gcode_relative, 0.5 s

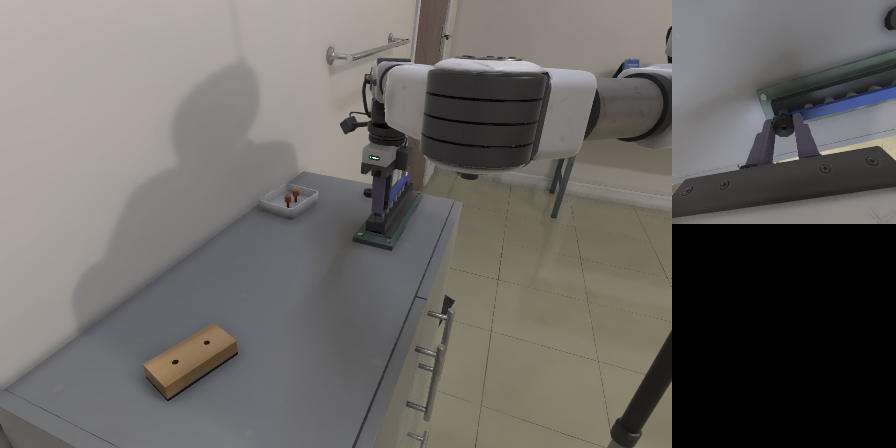R 652 32 77, 0 0 -100, 15 -99 0, 25. Base. Camera 322 676 419, 49 -73 -48, -82 -57 3

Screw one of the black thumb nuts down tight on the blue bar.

G91 G1 X0.0 Y0.0 Z0.0 A-0.1 B0.0 C-32.7 S40.1
